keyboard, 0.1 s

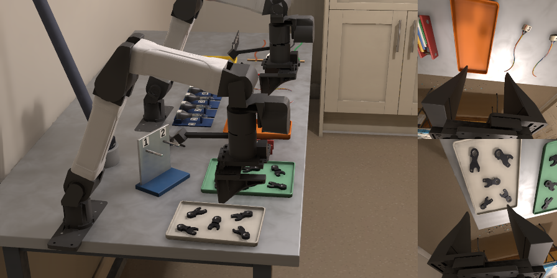R 16 713 1283, 4 99 10, 16 -10 98, 75. L 145 714 1852, 4 100 1, 22 -2 98, 75. Camera 827, -1 42 91, 100 2 0

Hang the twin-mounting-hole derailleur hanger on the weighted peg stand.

R> a3 w7 i1 q3 l4
